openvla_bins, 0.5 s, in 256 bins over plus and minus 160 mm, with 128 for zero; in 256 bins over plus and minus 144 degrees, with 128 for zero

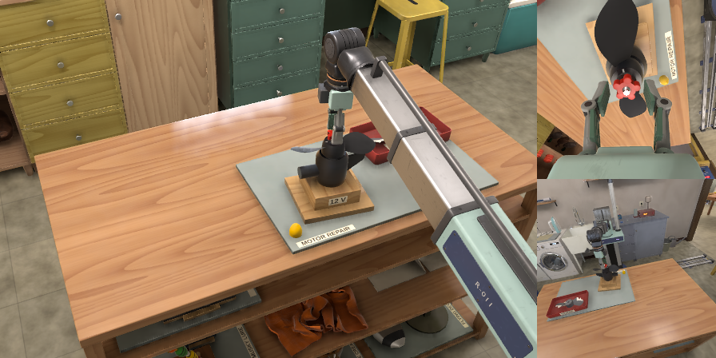R 160 -115 1398, -2 76 65, 9 65 -75, 50. Base. Camera 1044, 1 -76 -65

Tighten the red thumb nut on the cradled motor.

128 128 128 129 87 93 132 128 128 128
